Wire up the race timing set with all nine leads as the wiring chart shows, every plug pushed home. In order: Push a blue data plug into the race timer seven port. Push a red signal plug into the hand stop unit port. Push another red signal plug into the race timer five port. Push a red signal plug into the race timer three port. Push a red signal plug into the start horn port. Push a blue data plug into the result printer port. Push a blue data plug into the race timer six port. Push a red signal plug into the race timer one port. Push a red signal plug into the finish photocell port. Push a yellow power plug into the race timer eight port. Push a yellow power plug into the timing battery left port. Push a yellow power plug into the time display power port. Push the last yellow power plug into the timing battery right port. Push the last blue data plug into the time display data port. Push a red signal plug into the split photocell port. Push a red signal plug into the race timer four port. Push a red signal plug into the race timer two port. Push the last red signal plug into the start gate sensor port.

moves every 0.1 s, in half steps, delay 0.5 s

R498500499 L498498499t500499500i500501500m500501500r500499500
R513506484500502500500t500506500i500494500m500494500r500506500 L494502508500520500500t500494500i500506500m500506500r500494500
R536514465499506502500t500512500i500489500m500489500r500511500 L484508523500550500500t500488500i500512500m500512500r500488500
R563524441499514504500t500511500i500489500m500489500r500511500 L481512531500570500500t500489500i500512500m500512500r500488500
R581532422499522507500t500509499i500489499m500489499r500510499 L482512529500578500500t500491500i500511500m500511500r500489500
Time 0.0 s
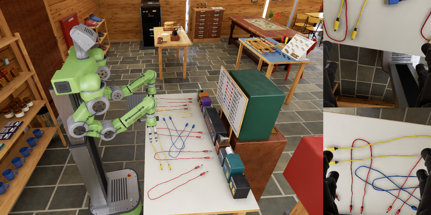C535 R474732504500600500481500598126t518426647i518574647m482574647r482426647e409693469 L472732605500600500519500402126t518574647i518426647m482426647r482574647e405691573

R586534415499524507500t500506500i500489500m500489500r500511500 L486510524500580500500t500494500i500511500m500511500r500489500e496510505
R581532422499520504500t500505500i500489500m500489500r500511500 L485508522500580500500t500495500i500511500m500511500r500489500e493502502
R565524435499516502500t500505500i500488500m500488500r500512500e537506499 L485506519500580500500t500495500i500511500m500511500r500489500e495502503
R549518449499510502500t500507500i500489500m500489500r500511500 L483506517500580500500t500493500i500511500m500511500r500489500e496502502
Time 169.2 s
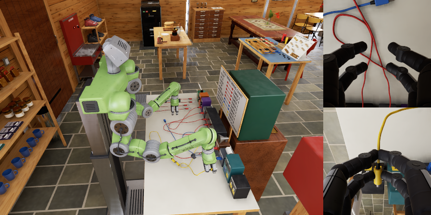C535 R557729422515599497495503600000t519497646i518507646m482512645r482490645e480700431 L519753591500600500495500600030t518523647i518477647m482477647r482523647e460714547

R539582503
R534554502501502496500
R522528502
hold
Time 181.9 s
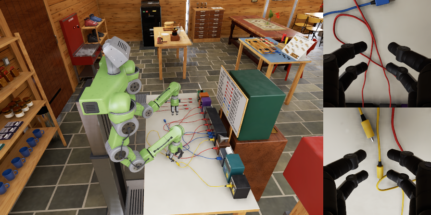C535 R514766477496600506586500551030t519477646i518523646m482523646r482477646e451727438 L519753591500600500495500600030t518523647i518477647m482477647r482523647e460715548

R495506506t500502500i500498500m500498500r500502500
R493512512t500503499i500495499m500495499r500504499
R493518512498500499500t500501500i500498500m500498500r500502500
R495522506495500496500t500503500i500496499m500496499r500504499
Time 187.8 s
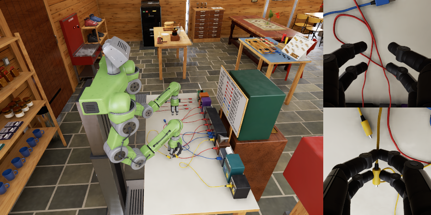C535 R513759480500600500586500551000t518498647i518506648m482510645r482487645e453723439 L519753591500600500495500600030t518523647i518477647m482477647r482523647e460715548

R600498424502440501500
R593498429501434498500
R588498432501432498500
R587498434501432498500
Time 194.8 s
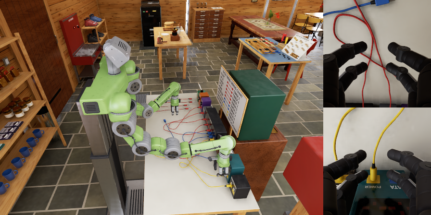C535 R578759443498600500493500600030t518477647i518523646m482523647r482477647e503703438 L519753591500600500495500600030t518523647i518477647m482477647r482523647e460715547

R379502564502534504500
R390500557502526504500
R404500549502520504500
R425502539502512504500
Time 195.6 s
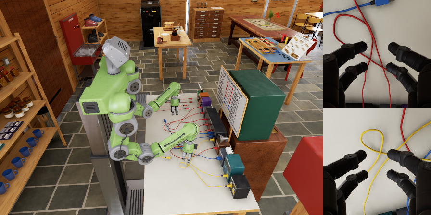C535 R530756469496600502534500594030t518477647i518523646m482523647r482477647e464717442 L519753591500600500495500600030t518523647i518477647m482477647r482523647e460715548

hold
R498500499 B496502500
B485508499
B470514499
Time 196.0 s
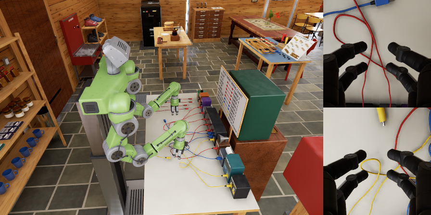C535 R518756475496600502540500592030t518477647i518523646m482523647r482477647e456718440 L519753591500600500495500600030t518523647i518477647m482477647r482523647e460715548

B460519498
B459519498
B467516498
B482509499
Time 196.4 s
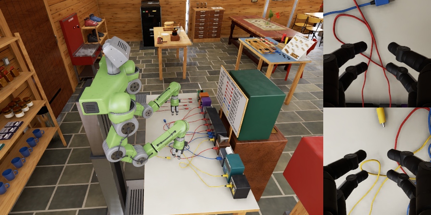C535 R518757476495600502540500592030t518477647i518523646m482523647r482477647e456718441 L519753591499600500495500600030t518523647i518477647m482477647r482523647e460715548

hold
hold
hold
hold
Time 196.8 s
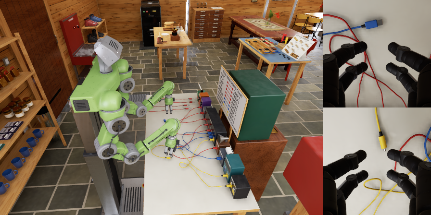C535 R500756482495600502540500592030t518477647i518523646m482523647r482477647e437718448 L501753598500600500496500600030t518523647i518477647m482477647r482523647e442715555

hold
hold
R494498501500500500500
hold
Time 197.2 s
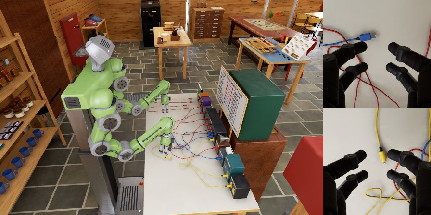C535 R500757483494600502540500591030t518477647i518523646m482523647r482477647e437718449 L501753599499600500496500600030t518523647i518477647m482477647r482523647e442715556

hold
hold
R498520499
R496540499e493520497
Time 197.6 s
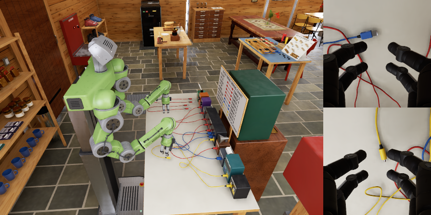C535 R498756483495600502540500592030t518477647i518523646m482523647r482477647e437718448 L499753599500600500496500600030t518523647i518477647m482477647r482523647e441715556

R496548499e491520495
R497540500
R498524499
R498508499501498498500
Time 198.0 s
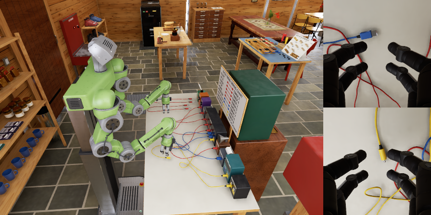C535 R499757483494600502540500591030t518477647i518523646m482523647r482477647e437718449 L501753599499600500496500600030t518523647i518477647m482477647r482523647e441715556

hold
hold
hold
hold
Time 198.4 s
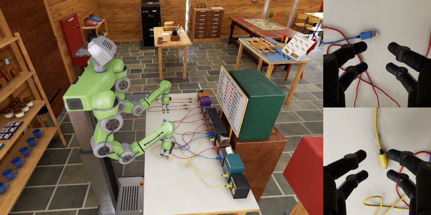C535 R499765483494600502540500591030t518477647i518523646m482523647r482477647e436722448 L500753599500600500496500600030t518523647i518477647m482477647r482523647e441715556

hold
R500498497
hold
hold
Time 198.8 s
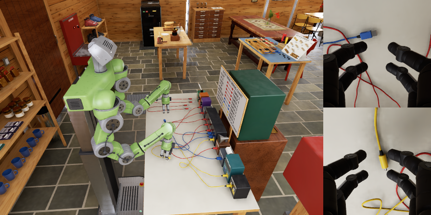C535 R499767483495600502540500592030t518477647i518523646m482523647r482477647e435723448 L500753599500600500496500600030t518523647i518477647m482477647r482523647e441715556

R497500497
hold
R495504503500494500500
R487514513500480500500
R486522517500470500500
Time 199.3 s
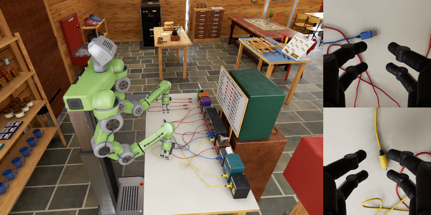C535 R499766483495600502540500592030t518477647i518523646m482523647r482477647e435723448 L500753599500600500496500600030t518523647i518477647m482477647r482523647e441715556

R490528512498468499500
R493522505500476500500
R497512500
hold
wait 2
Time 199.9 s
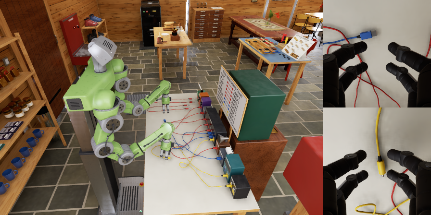C535 R497769485494600502528500596030t518477647i518523646m482523647r482477647e435723448 L500753599500600500496500600030t518523647i518477647m482477647r482523647e441715556

R497510497501500498500t500505500i500495500m500495500r500505500
R498518499500498497500
R498520499t500505500m500495500r500505500
R498514499t500505500i500495500m500495500r500505500
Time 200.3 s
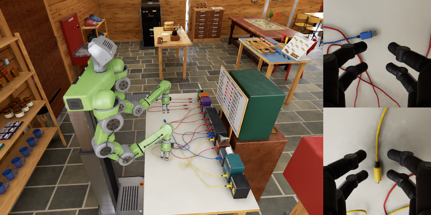C535 R497772486494600501518500598030t518477647i518523646m482523647r482477647e434724448 L500753599500600500496500600030t518523647i518477647m482477647r482523647e441715556

Rt500505500i500495500m500495500r500505500
Rt500505500
Rt500505500i500495500m500495500r500505500
Rt500505500i500495500m500495500r500505500
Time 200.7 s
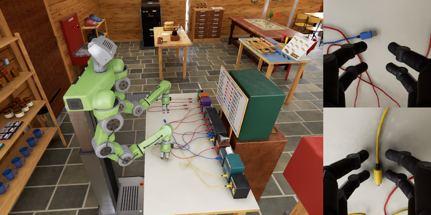C535 R497775486495600501517500599021t518482647i518519646m482519646r482481647e434725447 L500753599500600500496500600030t518523647i518477647m482477647r482523647e441715556

Rt500505500i500495500
Rt500505500i500495500m500496500r500505500
Rt500505500i500495500m500495500
Rt500505500i500495500m500501500r500499500
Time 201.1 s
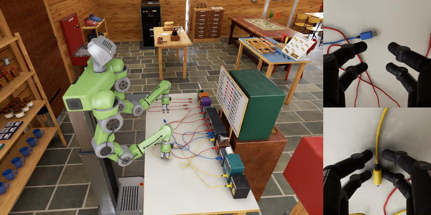C535 R497775486496600501517500599010t518488647i518514646m482515646r482483646e434725447 L500753599500600500496500600030t518523647i518477647m482477647r482523647e442715556

Rt500506500i500495500r500499500
Ri500494499
Ri500493499
Rt500504498i500495498m500499500r500501500
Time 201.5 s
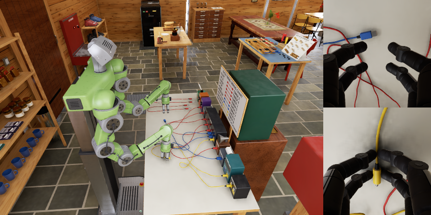C535 R497775486497600501517500599000t518493647i518509647m482513647r482485647e434725447 L500753599500600500496500600030t518523647i518477647m482477647r482523647e442715556

Rt500517490i500476487m500480491r500520491
Rt500530481i500461472m500463478r500537478
Rt500537472i500452458m500455465r500545466
Rt500535473m500456466
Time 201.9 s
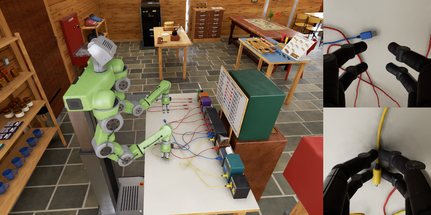C535 R497775486496600501517500599000t518495648i518508648m482514646r482485646e434725448 L500753599500600500496500600030t518523647i518477647m482477647r482523647e442715556

Rm500457467r500544467
hold
hold
Ri500452459e497492497
